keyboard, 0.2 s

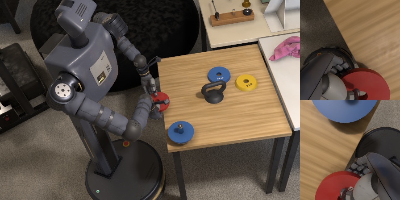R -176 1588 1286, 18 55 82, 0 83 -56, 34, tips 15 22 124, 21 71 126, 4 71 125, -13 73 122, -27 74 109. L -197 1588 1389, 28 55 -79, 5 -83 -56, 35, tips 15 -22 124, 21 -72 125, 4 -71 125, -12 -73 121, -27 -74 109. Base. Camera 1640, -11 76 64, 99 14 0

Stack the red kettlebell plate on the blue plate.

R> d10 r19 s21 e3 x15 L> d14 r20 s20 e2 x15
